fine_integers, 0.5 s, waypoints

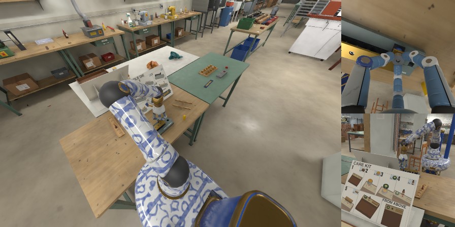R 419 -246 72, 0 0 -100, -14 -99 0, 18, tips 0 -17 146, 14 9 146, -15 8 146. Base. Camera -7 94 760, 44 -48 -76, -74 -68 0
41899,-24565,7237,-31301,2134,-35,1796,0,-1686,14600,1426,880,14619,-1533,809,14585,0,0,0

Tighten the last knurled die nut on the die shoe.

41914,-24530,7297,-25730,17953,-58,305,0,-171,13859,-382,-382,13422,280,-253,13449,3,-12,-1
